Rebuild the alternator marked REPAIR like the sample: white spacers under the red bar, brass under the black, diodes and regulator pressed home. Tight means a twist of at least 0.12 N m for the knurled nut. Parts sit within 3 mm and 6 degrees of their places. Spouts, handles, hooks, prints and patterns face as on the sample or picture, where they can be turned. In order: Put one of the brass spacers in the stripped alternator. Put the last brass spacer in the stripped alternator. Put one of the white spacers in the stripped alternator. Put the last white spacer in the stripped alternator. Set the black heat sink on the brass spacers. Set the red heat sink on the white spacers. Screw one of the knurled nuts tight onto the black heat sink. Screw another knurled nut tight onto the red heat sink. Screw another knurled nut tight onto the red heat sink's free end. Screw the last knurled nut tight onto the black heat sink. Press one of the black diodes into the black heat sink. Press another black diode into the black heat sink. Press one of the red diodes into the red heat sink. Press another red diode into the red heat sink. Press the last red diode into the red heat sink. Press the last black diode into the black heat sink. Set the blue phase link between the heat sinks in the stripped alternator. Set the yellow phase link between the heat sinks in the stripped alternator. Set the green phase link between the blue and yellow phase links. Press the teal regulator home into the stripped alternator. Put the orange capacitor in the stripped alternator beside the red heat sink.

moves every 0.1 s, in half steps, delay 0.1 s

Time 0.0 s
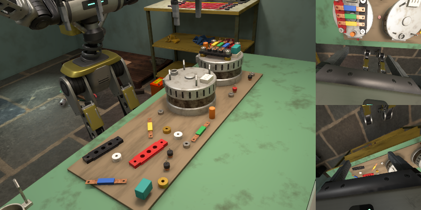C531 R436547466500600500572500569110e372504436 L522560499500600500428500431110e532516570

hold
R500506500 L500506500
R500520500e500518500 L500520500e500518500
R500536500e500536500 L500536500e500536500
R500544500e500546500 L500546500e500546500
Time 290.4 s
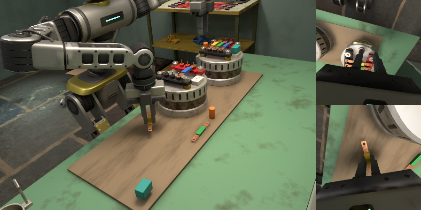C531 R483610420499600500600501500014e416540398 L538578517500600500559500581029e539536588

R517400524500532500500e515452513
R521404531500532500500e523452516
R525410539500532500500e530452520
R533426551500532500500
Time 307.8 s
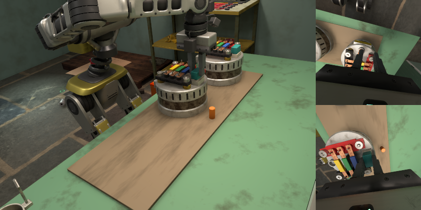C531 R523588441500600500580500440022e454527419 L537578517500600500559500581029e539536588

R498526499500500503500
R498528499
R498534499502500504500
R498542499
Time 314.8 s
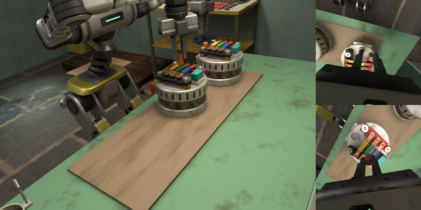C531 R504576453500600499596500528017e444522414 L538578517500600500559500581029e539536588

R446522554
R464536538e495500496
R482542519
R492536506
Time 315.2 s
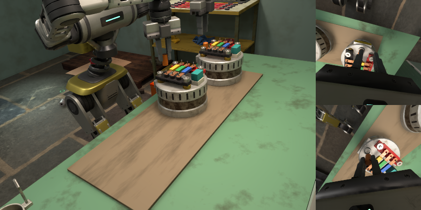C531 R497583460500600500596500528017e442522413 L538578517500600500559500581029e539536588

R497522500
hold
R502500501
hold
hold
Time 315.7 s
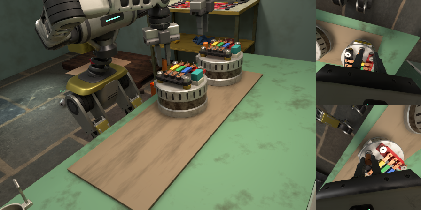C531 R497585460500600500596500528017e443523413 L538578517500600500559500581029e539536588

R500508500
R502518501
R502520501
R500518500
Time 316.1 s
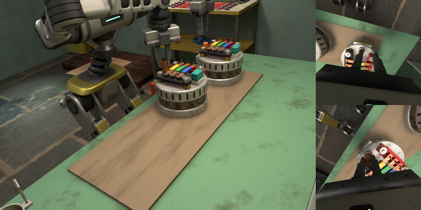C531 R497588460500600500596500528017e443524412 L538578517500600500559500581029e539536588

R500520500
R500522500
R500524500
R500526500502500501500
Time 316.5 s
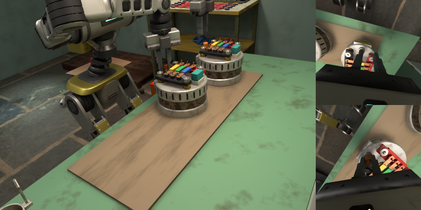C531 R497590460500600500596500528018e444526412 L537578517500600500559500581029e539536588

R500528500
R500534500500500503500
hold
hold
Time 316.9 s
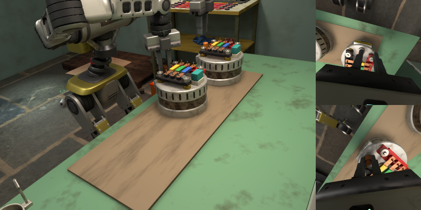C531 R497590460500600500596500528017e444526412 L537578517500600500559500581029e539536588

R500518500
R500504500500500500510
R500502500500500500507
R500500500
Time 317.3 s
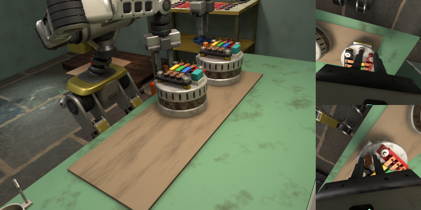C531 R497591460500600500596500528024e444526412 L538578517500600500559500581029e539536588

hold
R500496500
R500482500
R500464500
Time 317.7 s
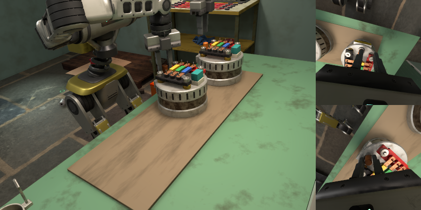C531 R497589460500600500596500528024e444525412 L538578517500600500559500581029e539536588

R493448496e482470503
R482440493500500500515
R459446484
R435456475500498500522
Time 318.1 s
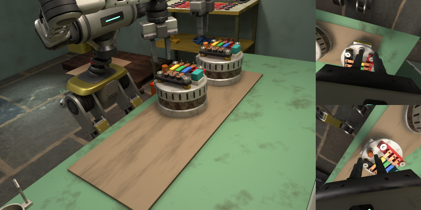C531 R493577458500600500596500528039e438520411 L538578517500600500559500581029e539536588

R420462468
R416464467500498500513
R420466468
R428472472499498502500
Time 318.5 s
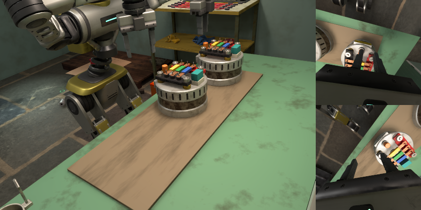C531 R475569451501600500596499529068e420519405 L538578517500600500559500581029e539536588

R448486478e444502490
R469500487
R488506495
hold
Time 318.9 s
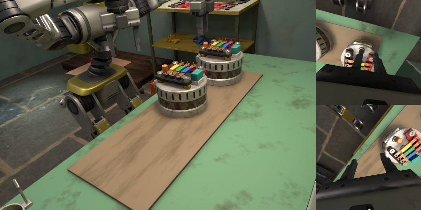C531 R468568448500600500595500530068e411520403 L538578517500600500559500581029e539536588

R500502500
hold
hold
hold
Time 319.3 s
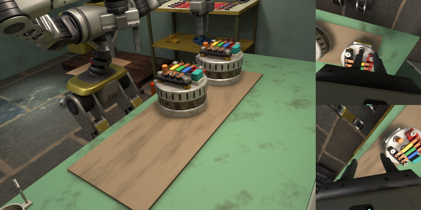C531 R468568448500600500596500530068e412520403 L538578517500600500559500581029e539536588

hold
hold
hold
hold
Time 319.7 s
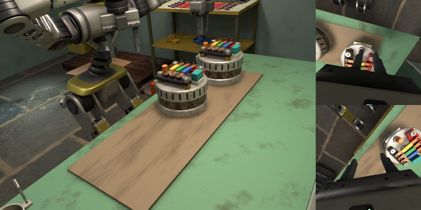C531 R468568448500600500596500530068e412520403 L538578517500600500559500581029e539536588

done
